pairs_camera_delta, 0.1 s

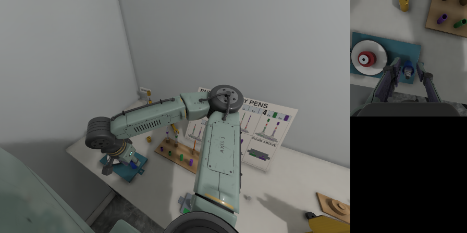R -189 199 517, 7 62 78, 95 20 -24, 39. Base. Camera 1345, 0 -77 -64

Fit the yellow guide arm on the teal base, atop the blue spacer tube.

position x=+0 y=-5 z=-4 rotation rx=-0.1 ry=+0.0 rz=+0.0 | base forward=+0 left=+0 turn_left=+0.0
